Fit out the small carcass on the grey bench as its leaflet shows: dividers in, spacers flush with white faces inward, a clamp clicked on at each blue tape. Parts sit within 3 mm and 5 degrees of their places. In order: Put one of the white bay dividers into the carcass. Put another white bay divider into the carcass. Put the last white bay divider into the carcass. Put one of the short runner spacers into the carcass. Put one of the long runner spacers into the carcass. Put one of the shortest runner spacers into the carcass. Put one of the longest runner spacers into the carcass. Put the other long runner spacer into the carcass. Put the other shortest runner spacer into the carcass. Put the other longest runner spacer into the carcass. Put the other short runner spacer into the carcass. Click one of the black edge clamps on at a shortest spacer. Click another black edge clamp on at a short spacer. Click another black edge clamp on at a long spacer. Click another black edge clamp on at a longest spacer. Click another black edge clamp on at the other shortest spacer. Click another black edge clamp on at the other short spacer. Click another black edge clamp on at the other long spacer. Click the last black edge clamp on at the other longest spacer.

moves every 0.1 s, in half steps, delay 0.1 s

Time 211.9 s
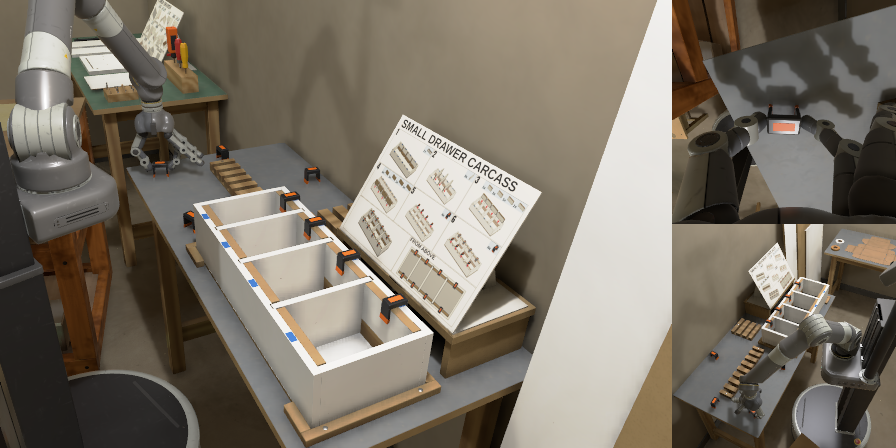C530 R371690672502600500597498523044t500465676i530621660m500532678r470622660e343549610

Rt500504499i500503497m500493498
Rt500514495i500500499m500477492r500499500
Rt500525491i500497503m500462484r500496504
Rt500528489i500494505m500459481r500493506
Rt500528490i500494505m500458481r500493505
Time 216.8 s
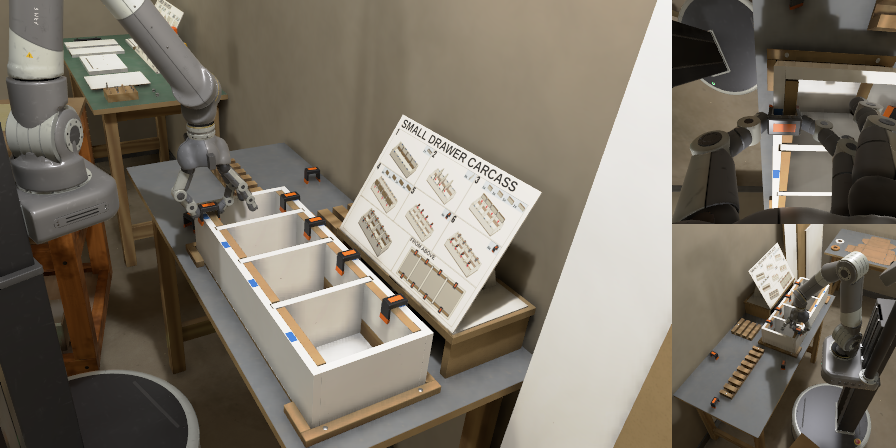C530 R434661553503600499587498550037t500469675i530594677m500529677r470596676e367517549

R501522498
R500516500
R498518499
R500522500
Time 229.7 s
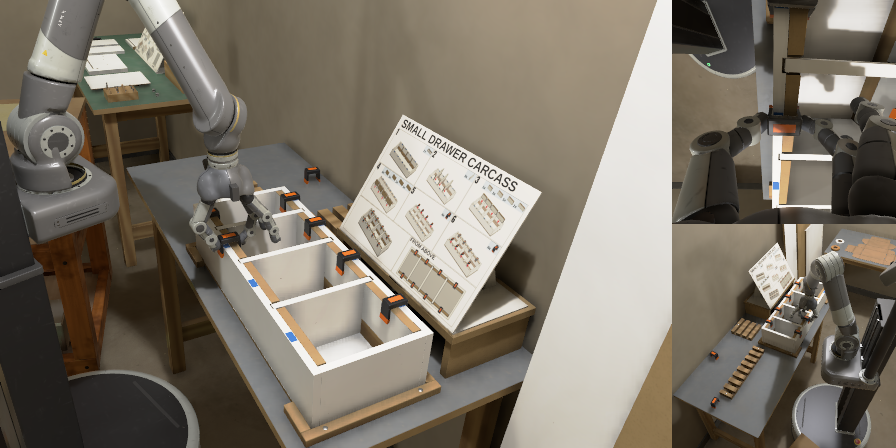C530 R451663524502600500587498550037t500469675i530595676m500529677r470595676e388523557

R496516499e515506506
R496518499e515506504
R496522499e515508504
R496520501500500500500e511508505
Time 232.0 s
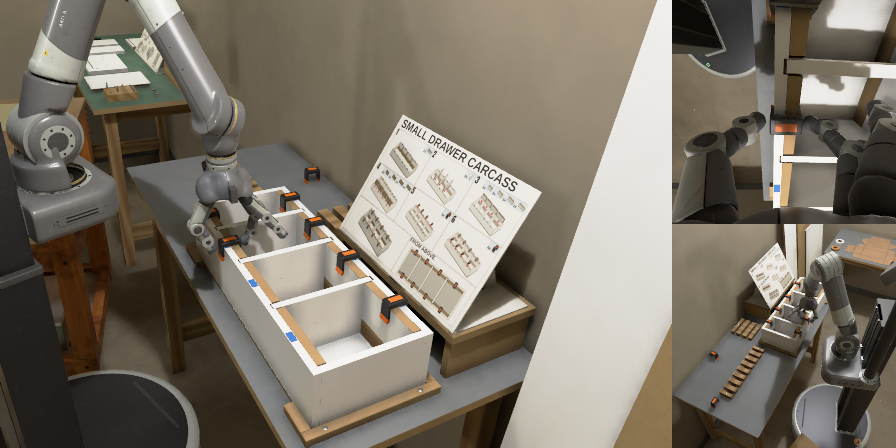C530 R450663524502600500587498550052t500462675i530613666m500537677r470615665e388524558

R500458500t500499501i500508494r500506495
R496442514500496500500
R492444539501488502500
R486458567501480504500
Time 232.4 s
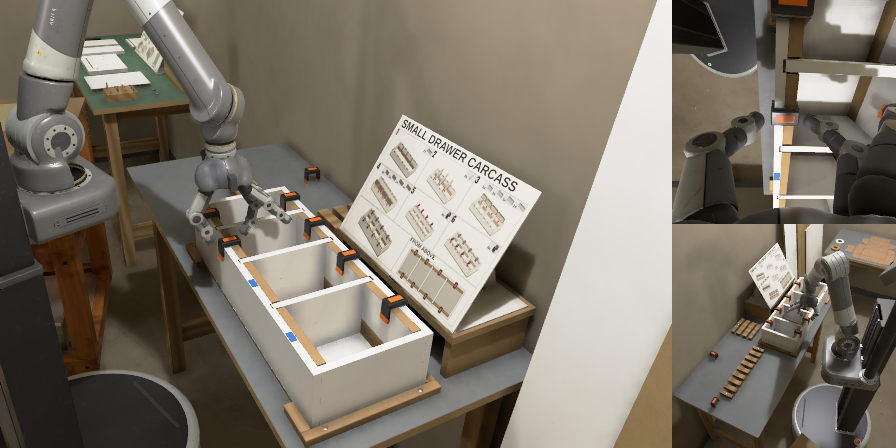C530 R450656525503600501586497551053t500461676i530625657m500537678r470624657e380520554

R482476590499472504500
R479490602499468504500
R478496604498468506500
R480500606500468506500
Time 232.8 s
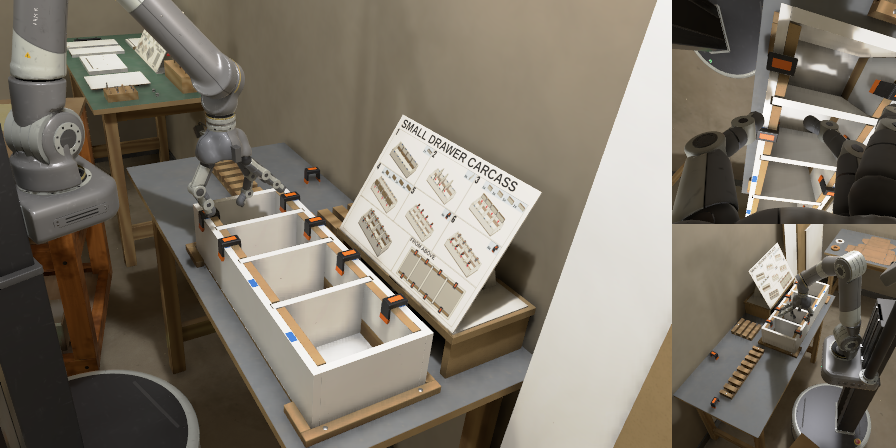C530 R446649543500600501574499567053t500461676i530625657m500537678r470625657e370517546

R480504606501468504500
R478508604501468504500e499506541
R478510604501468504500e499508551
R478510604501468504500e501510552
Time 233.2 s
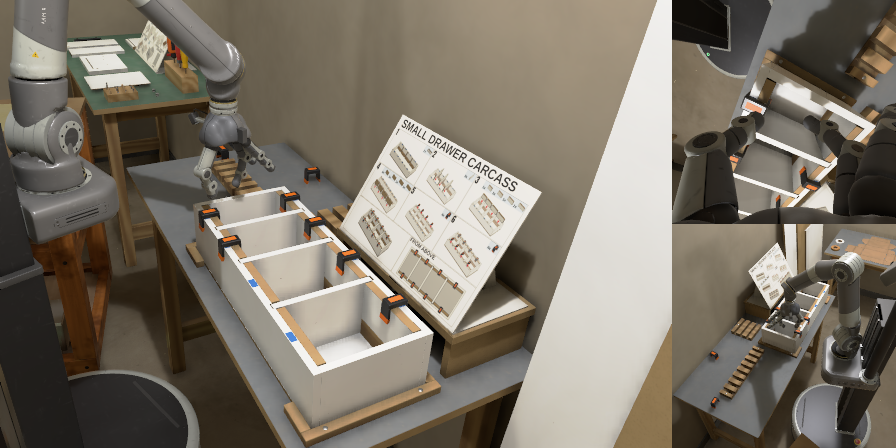C530 R441650567497600499556503583053t500461676i530625657m500537678r470625657e369518553

R478508604501468504500e501510552
R478508604501468504500
R480510604499468502500
R478510604499468502500
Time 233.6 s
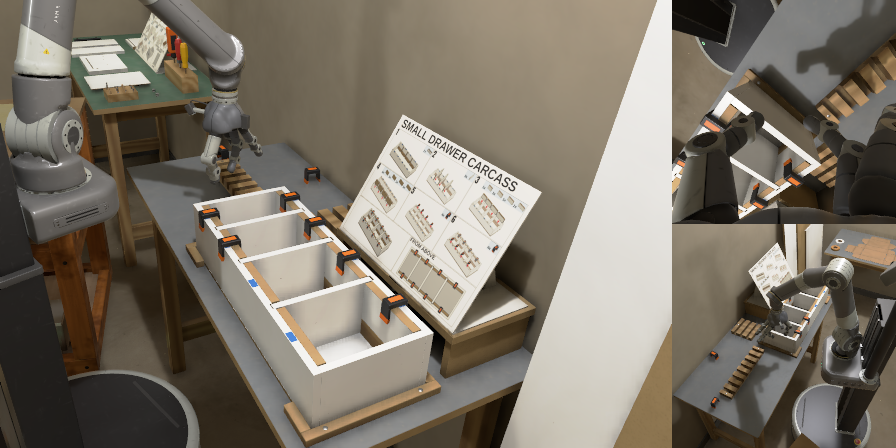C530 R436652590494600497533505594053t500461676i530624657m500537678r470625657e369521565

R479510602499468504500
R481510603499470504500
R480510604499470502500
R478508604499468502500e495528557
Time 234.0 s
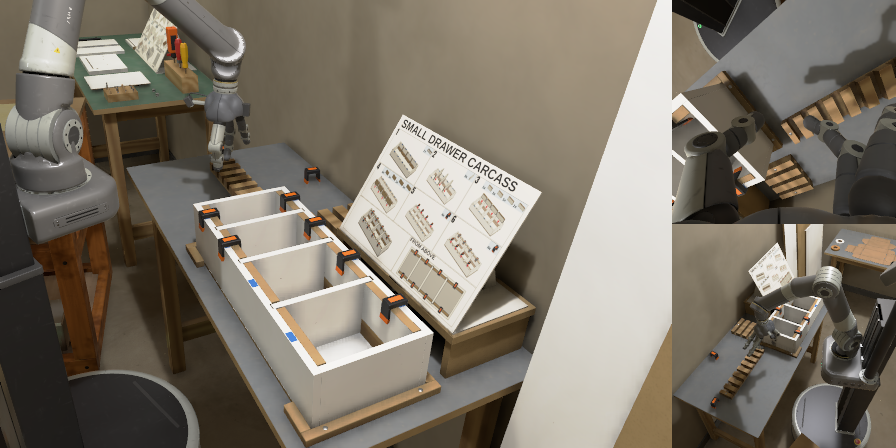C530 R432654613493599493509508599053t500461676i530624657m500537678r470625657e369525578

R479508602499468502500e495532559
R478512604499468502500e497536557
R478512604499468502500
R479512602498470501500
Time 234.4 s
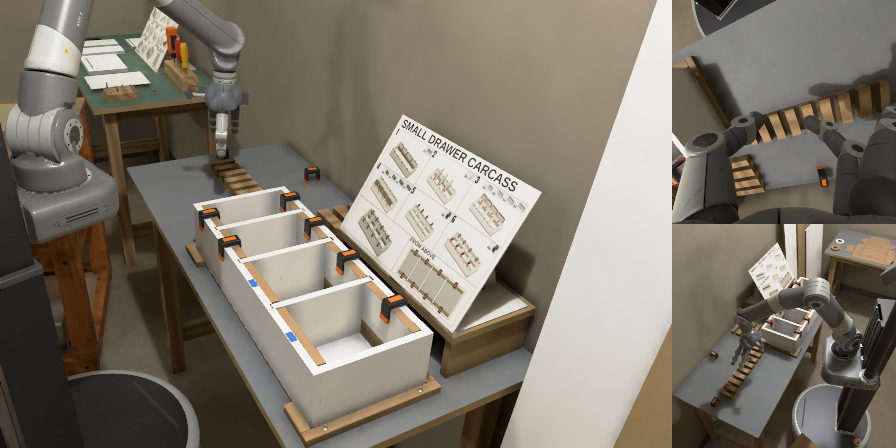C530 R427657637494599489483510598053t500461676i530624657m500537678r470625657e368533591

R479514602498470501500
R479516602499468502500
R481518603499468502500
R479520602498470499500
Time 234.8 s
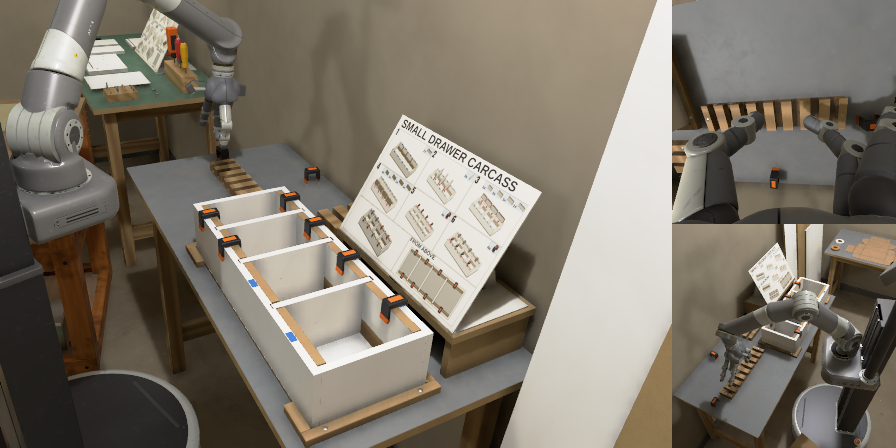C530 R422660660495599485460512591053t500461676i530624657m500537678r470625657e369543604

R479522602498470499500e499568558
R477524601498468499500
R479530600498470499500
R481534592498472499500
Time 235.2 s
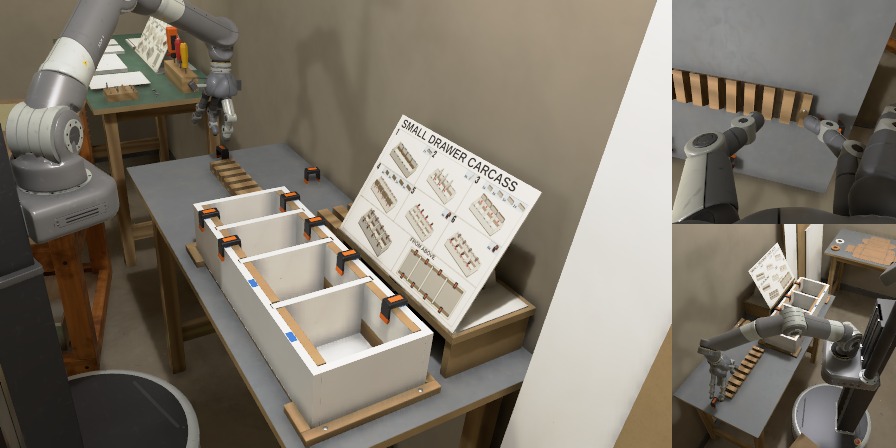C530 R417664683499598481439514578053t500461676i530624657m500537678r470625657e370559617

R484536585500474500500
R486536577500476500500
R490530561500482500500
R492524545500486500500
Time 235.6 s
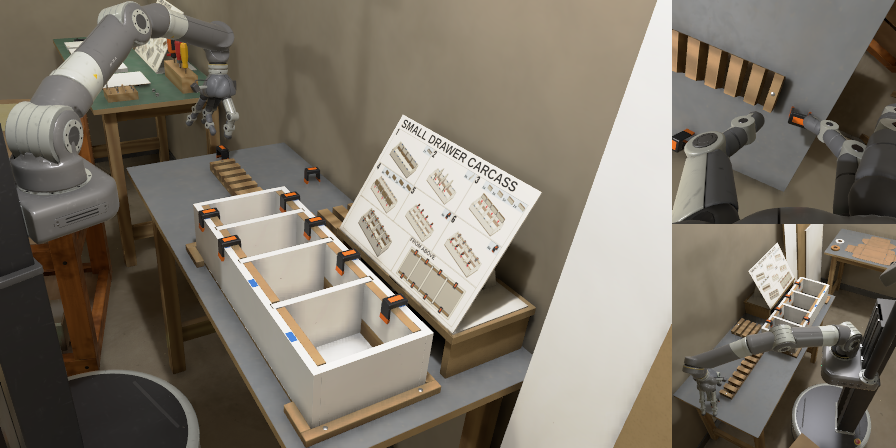C530 R413672702503598479424516564053t500461676i530624657m500537678r470625657e374581628

R496512524
R498506508
R501500502
hold
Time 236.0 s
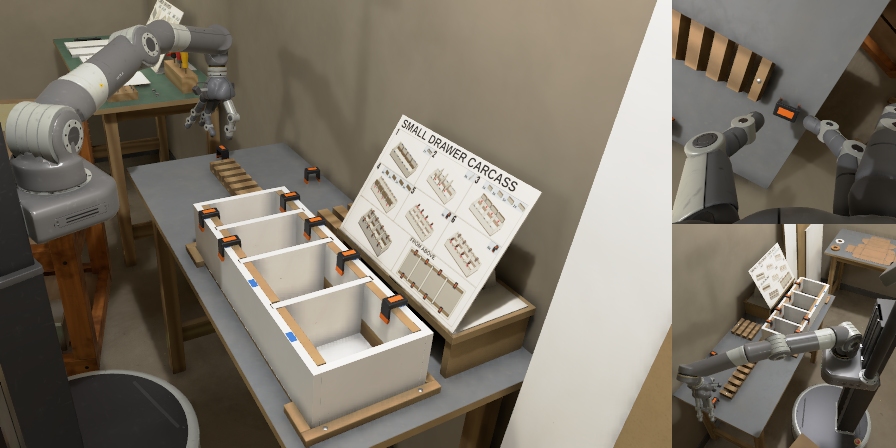C530 R411676708504598479421516559053t500461676i530624657m500537678r470625657e376592631

hold
hold
R500500500500498500500
hold
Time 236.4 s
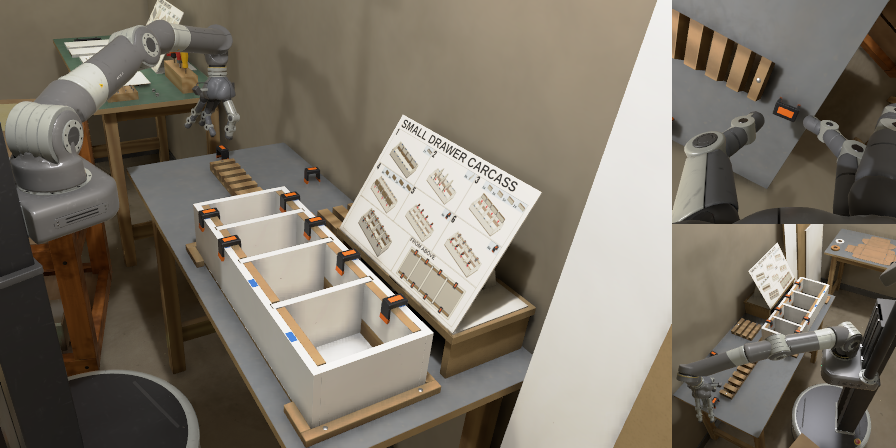C530 R411676708504598479421516559053t500461676i530624657m500537678r470625657e376593631

R502512499500502500500
R502530499501508498500
R502544499500510500500
R502546499500508500500t500502500
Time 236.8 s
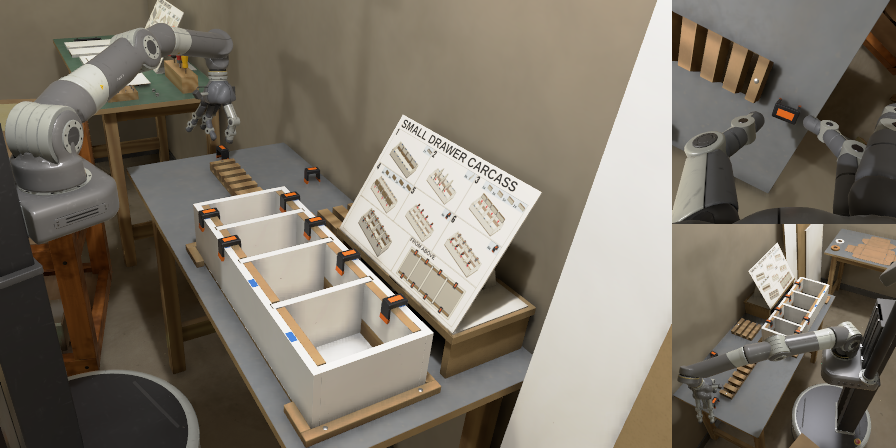C530 R412680708504598479422516561053t500461676i530624657m500537678r470625657e376594631

R504542499t500506500m500496501
R501538498502502501500
R500528500t500506499m500496500
Rt500506500m500495500
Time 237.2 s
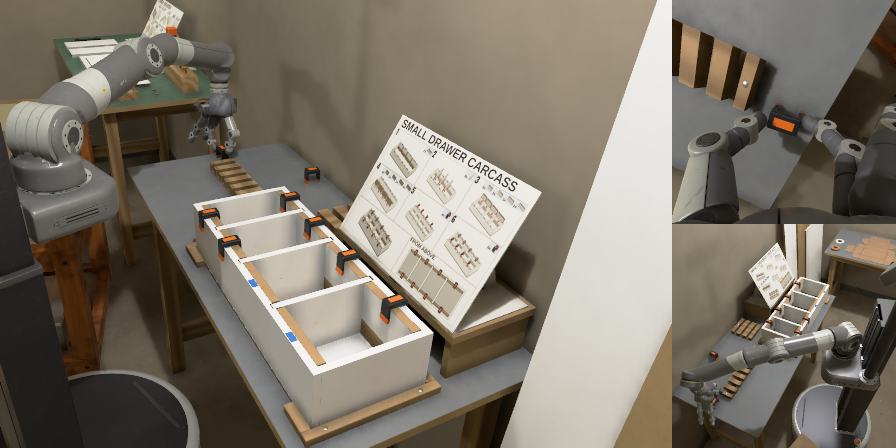C530 R412689708503598479425516564046t500465676i530624657m500534678r470625657e377599632

R500504500t500501500m500498500
Rt500511497i500498502m500482495r500498502
Rt500522492i500495505m500466487r500494505
R500502500t500529489i500491508m500457481r500492507
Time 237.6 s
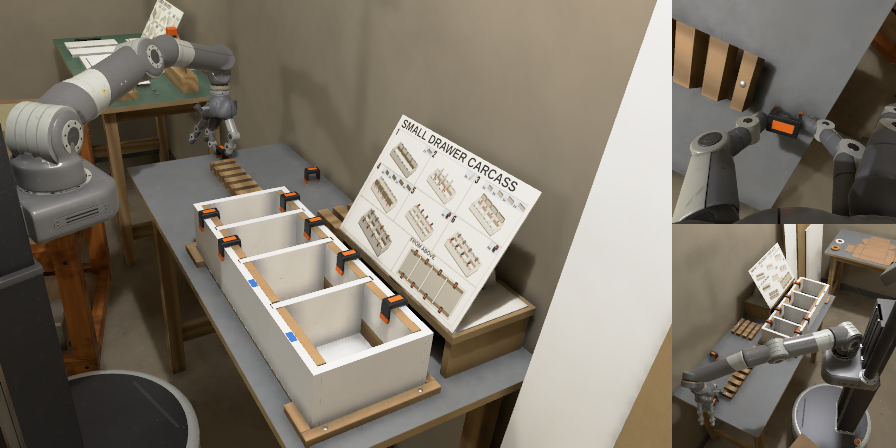C530 R412690708503598480425515564041t500468676i530624658m500532678r470624658e377600632

Ri500491507r500492506
Ri500492506m500457481r500492506
Ri500492506r500492506
Ri500492505r500492505
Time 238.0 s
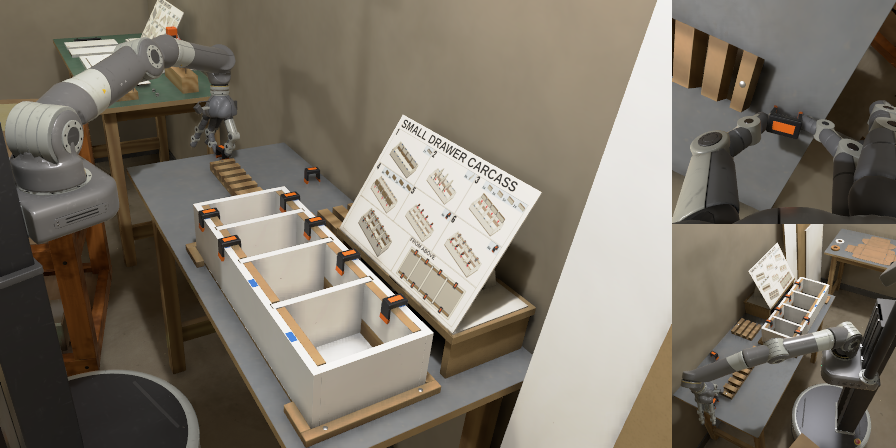C530 R412690708503598480424515564039t500469675i530613666m500531678r470614666e377600632

R500494500i500493505r500492505
R500470500
R502444494500502500500i500496502r500493504
R508432471500506500500i500501499r500493504
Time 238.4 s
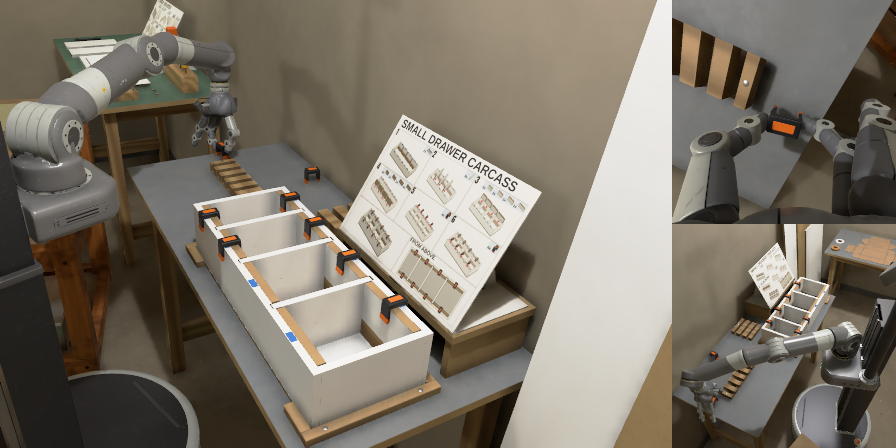C530 R412686708503598480425515564039t500469675i530606671m500531678r470606671e377598632

R513432450500510500500
R519442430500516500500i500498501r500496502e479394470
R523456415498520499500
R523464405498522499500
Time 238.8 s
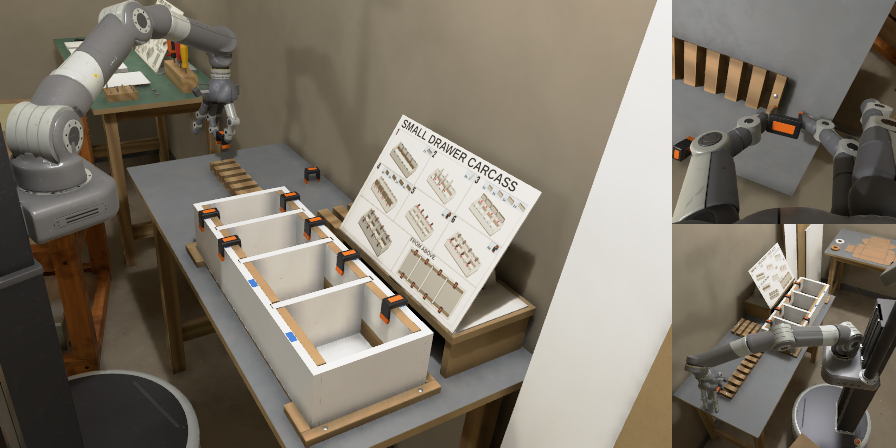C530 R416673696501598480431515571039t500469675i530605672m500531678r470599675e374577626

R526466401498522499500i500497502r500498501
R527470400498524501500
R529474400498524501500
R529478400498524499500i500500499e497442456
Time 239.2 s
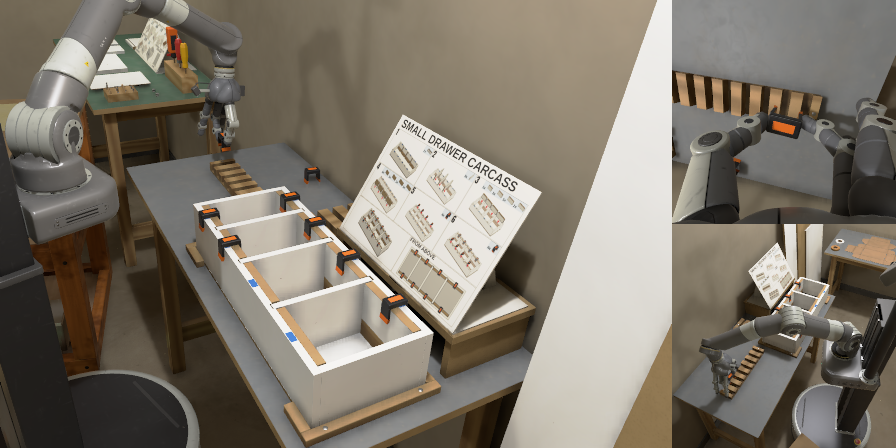C530 R421666674497598480445515582039t500469675i530601674m500531678r470597676e372557616

R527478398498524499500e495446455
R527478398498524499500e500450452
R529478398498524501500i500496502r500499500e504456453
R529478398498522501500i500494503
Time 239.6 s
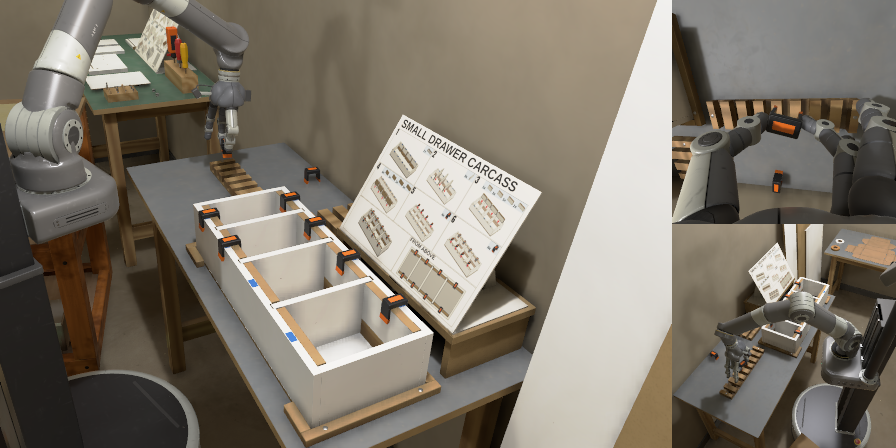C530 R427661651494598481461515591039t500469675i530601673m500531678r470597676e372544605

R527478400498522499500
R527478398498524499500r500499500
R527478400499524502500
R529478400499524502500
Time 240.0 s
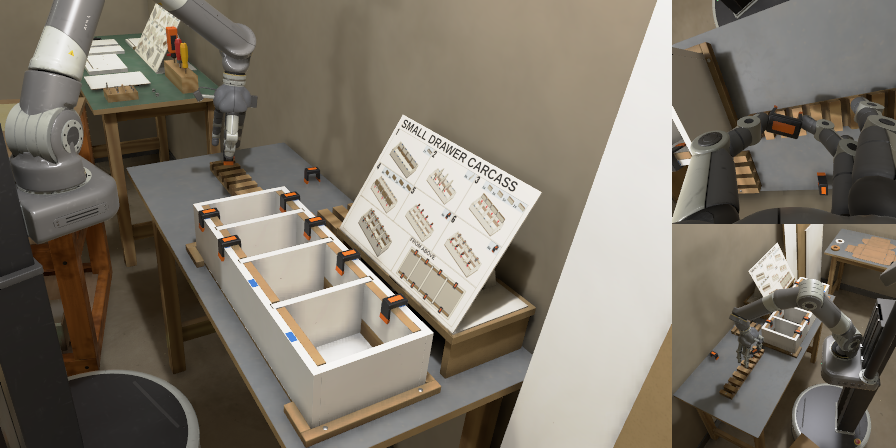C530 R433656628490598483478515596039t500469675i530596676m500531678r470595676e373535593

R527478398498524499500e503476457
R527478398498522499500
R527478400498522499500
R527480398498524499500
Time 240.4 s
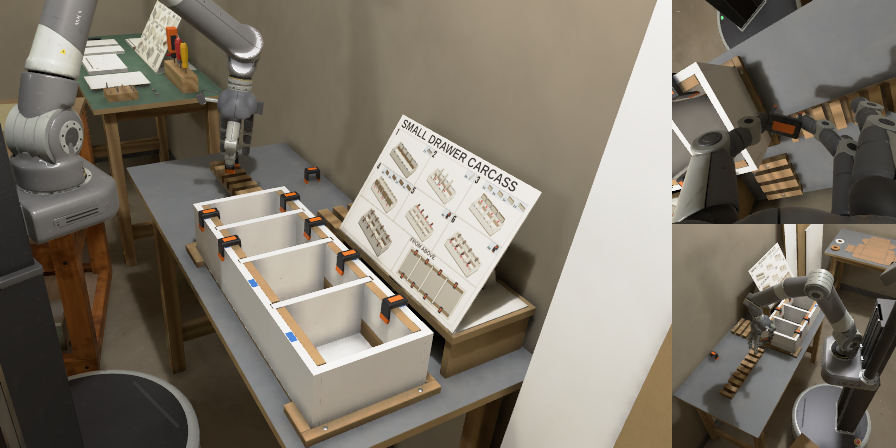C530 R439652605487598485496514599039t500469675i530596676m500531678r470595676e374528582

R527482400498524501500
R527482400498524501500
R527484398498524499500
R527486398500522500500e511494474
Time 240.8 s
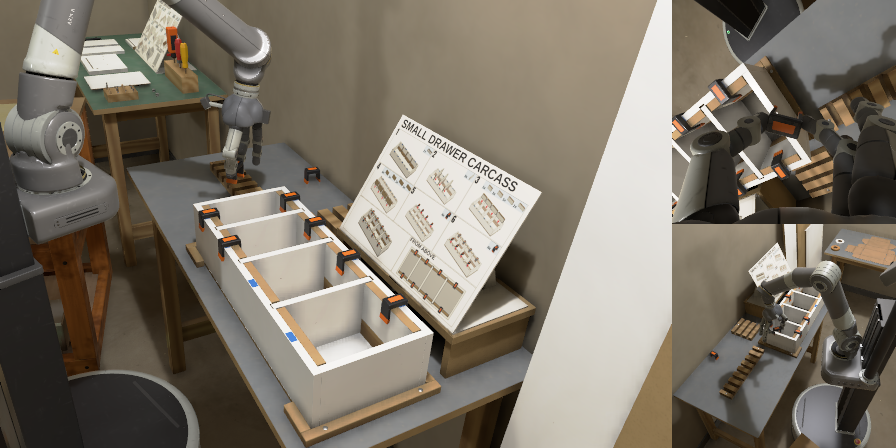C530 R445648583484598488514515598039t500469675i530596676m500531678r470595676e377524572

R527488398500522500500
R527490398498524499500
R528492396498524501500
R527494398498524501500
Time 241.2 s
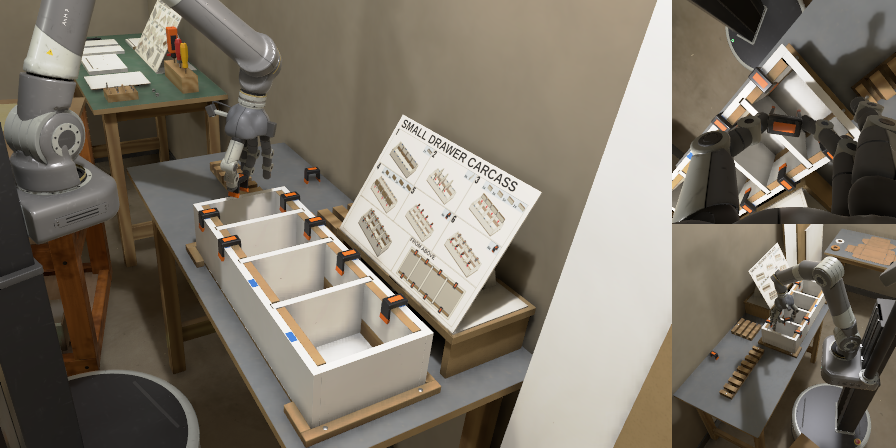C530 R451645559482598491532514594037t500470675i530596676m500530677r470595676e380523566

R527496398498524499500
R525498397498524499500
R526500395498524499500e546516498
R528502396498522499500e554520498
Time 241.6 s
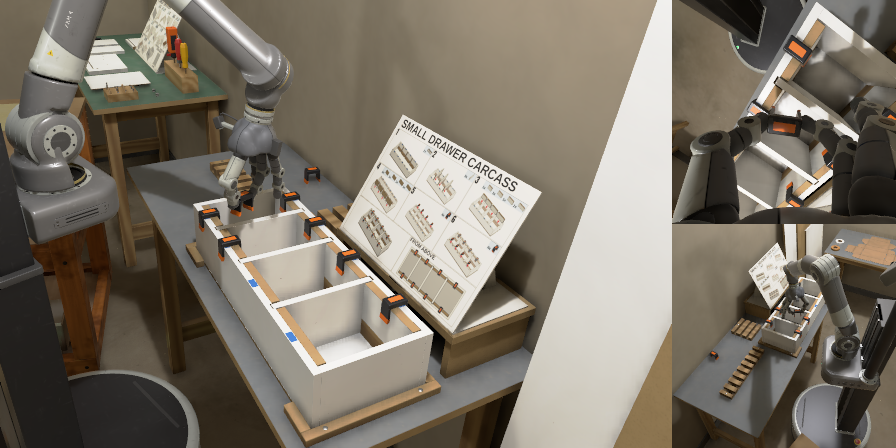C530 R457644536480598494549515586037t500470675i530596676m500530677r470595676e388525563

R527504398500522500500e558522491
R527510398501524498500
R527516398499524498500
R527520400498524499500
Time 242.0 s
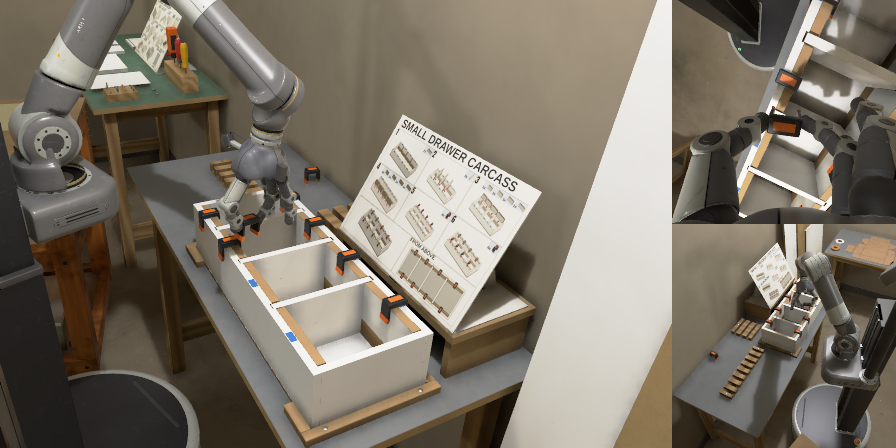C530 R463646513479598498564515575037t500470675i530595676m500530677r470595676e402530561

R526524401498522499500
R522524417499518498500
R514518440499514498500e541528478
R507510467
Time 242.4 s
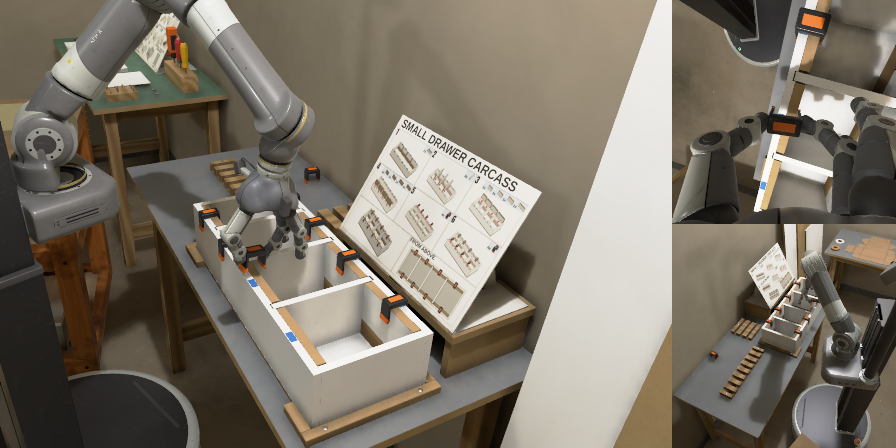C530 R468651493479598501575515564037t500470675i530595676m500530677r470595676e417538553

R503504488499502498500
R503500497
R501500498
hold
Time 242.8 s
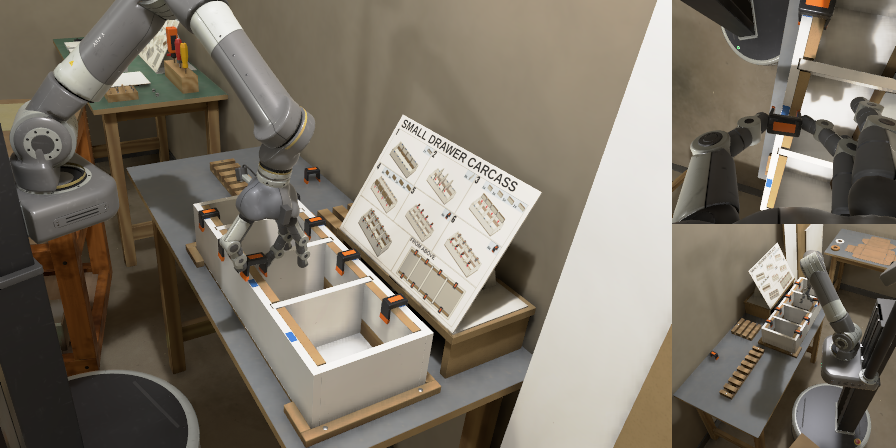C530 R469652490480598501577515562037t500470675i530595676m500530677r470595676e420541551

hold
hold
R500510500500510500500
R501522498500516500500
R501526498500512500500
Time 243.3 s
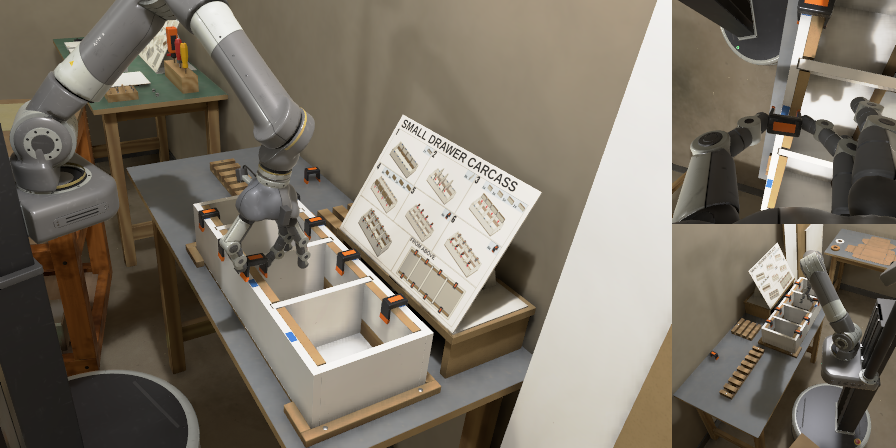C530 R469653490480598502579515560037t500470675i530595676m500530677r470595676e421541552

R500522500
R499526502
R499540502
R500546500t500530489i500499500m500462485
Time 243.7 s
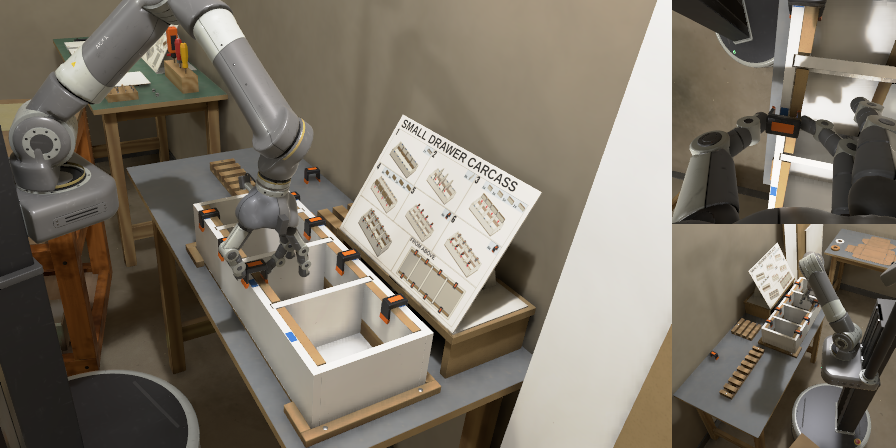C530 R469657490481598503582514556037t500467675i530595676m500528675r470595676e423543551

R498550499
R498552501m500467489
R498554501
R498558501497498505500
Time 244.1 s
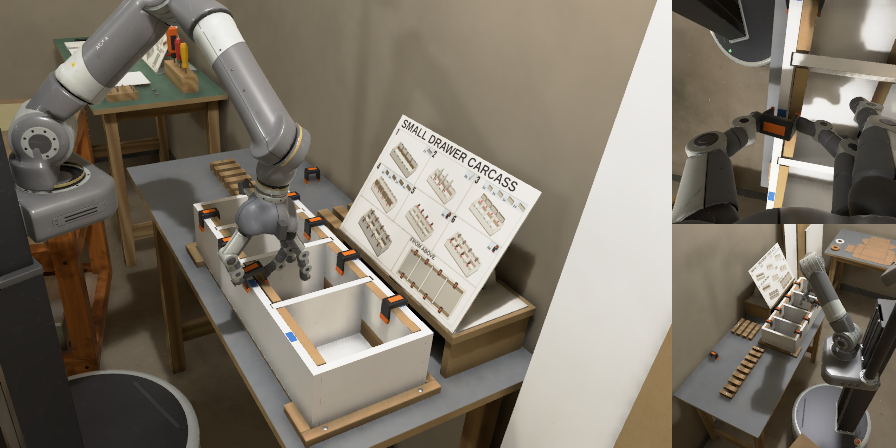C530 R470659490483599504582512556040t500462676i530594676m500525670r470595676e424544550

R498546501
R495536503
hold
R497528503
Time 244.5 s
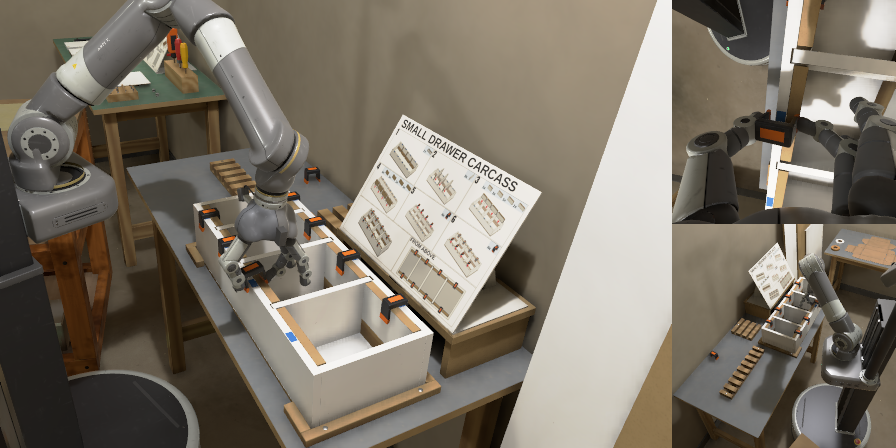C530 R470663490484599503582511556039t500464676i530594676m500526671r470595676e424545550

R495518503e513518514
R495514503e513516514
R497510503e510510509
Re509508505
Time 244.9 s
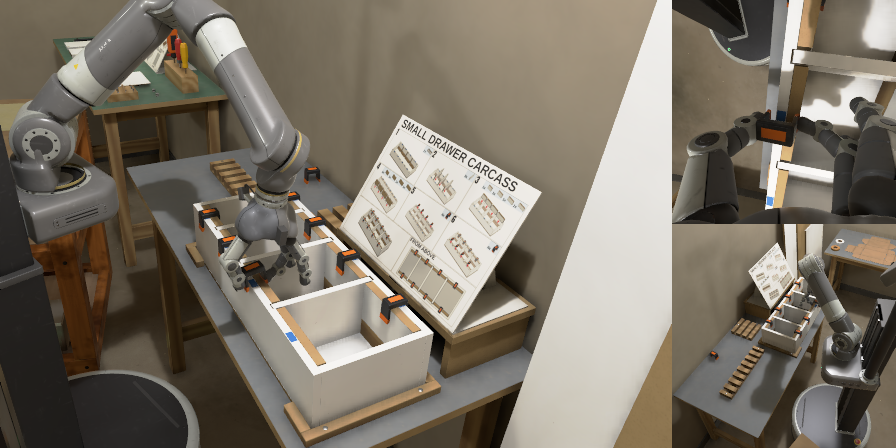C530 R470662490483599503582512556038t500465676i530594676m500526673r470595676e424545551

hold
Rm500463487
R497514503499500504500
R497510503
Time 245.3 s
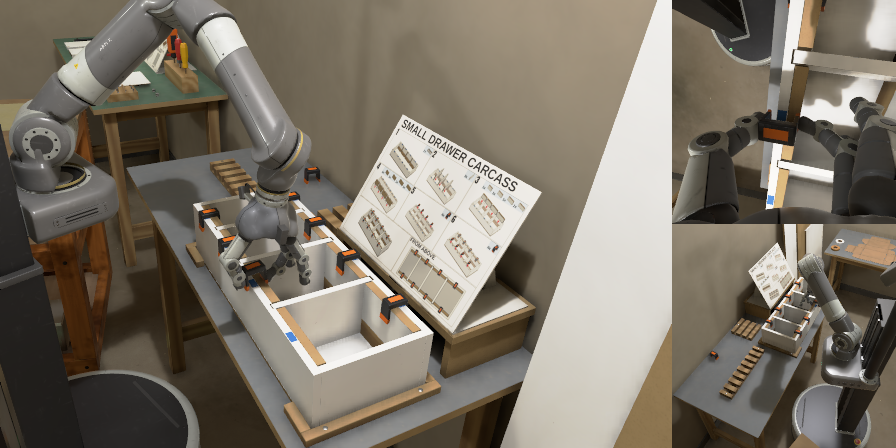C530 R470662489482598503582513556038t500466676i530594676m500527674r470595676e424545551

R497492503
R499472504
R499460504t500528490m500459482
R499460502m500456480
